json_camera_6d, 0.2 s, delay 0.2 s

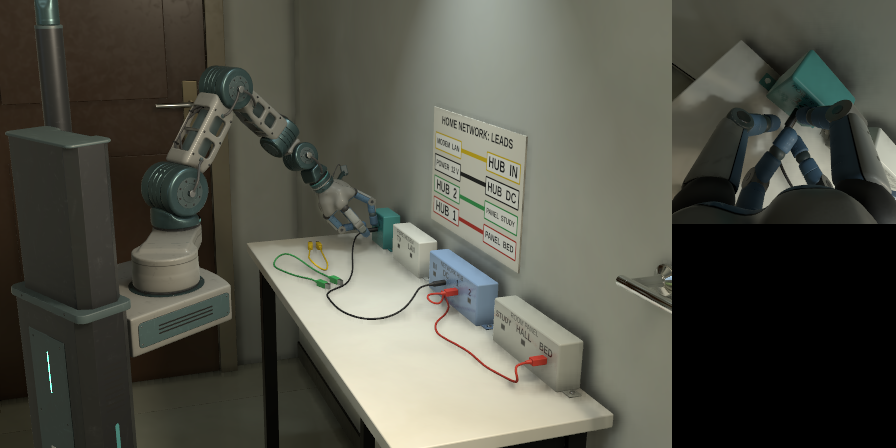R 69 14 2190, 61 70 36, 24 27 -93, 21, tips 0 -20 157, 35 0 157, 0 20 157, 9 0 142. Base. Camera 666, 0 -96 -28
{"arm": {"position": [0.069, 0.014, 2.190], "rotation": [0.754, -0.657, 0.007, 0.245, 0.270, -0.931], "gripper": 0.021, "thumb": [0.000, -0.020, 0.157], "index": [0.035, 0.000, 0.157], "middle": [0.000, 0.020, 0.157], "ring": [0.009, 0.000, 0.142]}, "base": [0.000, 0.000, 0.000]}

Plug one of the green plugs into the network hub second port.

{"arm": {"position": [0.066, 0.010, 2.188], "rotation": [0.753, -0.658, 0.007, 0.245, 0.270, -0.931], "gripper": 0.021, "thumb": [0.000, -0.020, 0.157], "index": [0.035, 0.000, 0.157], "middle": [0.000, 0.020, 0.158], "ring": [0.007, 0.000, 0.143]}, "base": [0.000, 0.000, 0.000]}
